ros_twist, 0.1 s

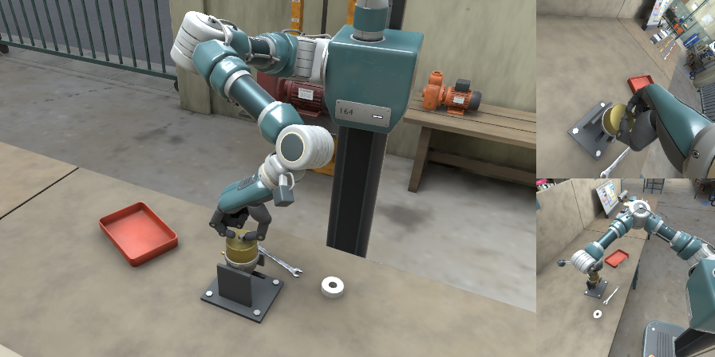R 568 -99 133, 1 0 -100, 20 -98 0, 7, tips 18 31 106, 18 63 108, 6 44 74, -10 41 64, -22 40 58. Camera 1126 169 686, -77 -30 -56, -37 93 1

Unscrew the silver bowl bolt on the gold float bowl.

twist: {linear: {x: -0.005, y: 0.013, z: 0.003}, angular: {x: 0.01, y: -0.02, z: -2.10}}
gripper: {position: 0.007}
thumb: {thumb_x: 0.000, thumb_y: 0.000, thumb_z: 0.000}
index: {index_x: 0.000, index_y: 0.000, index_z: 0.000}
middle: {middle_x: 0.000, middle_y: 0.000, middle_z: 0.000}
ring: {ring_x: 0.000, ring_y: -0.001, ring_z: 0.009}
little: {little_x: 0.000, little_y: 0.000, little_z: 0.000}
